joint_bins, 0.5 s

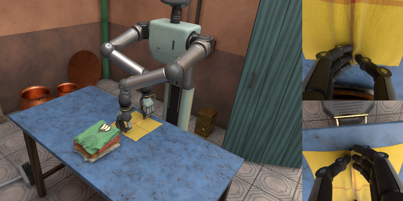R joints 79 6 -118 112 -65 -21 105, 307 5 819, 0 3 -100, 0 100 3, 1, tips 0 -13 145, 23 9 147, 0 6 147, -23 6 147. L joints 79 7 -111 74 -64 -3 68, 526 12 818, 0 -3 -100, 0 100 -3, 5, tips 0 14 144, 23 -9 146, 0 -9 146, -23 -9 146. Torso joints 806. Base. Camera 1414 865 1716, -70 -52 -48, -62 78 6

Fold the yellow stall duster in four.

128 128 128 128 128 128 128 0 128 131 127 128 125 128 128 127 127 128 126 128 128 128 128 128 128 128 128 0 128 129 128 128 133 128 128 134 128 128 133 128 128 128 128 128
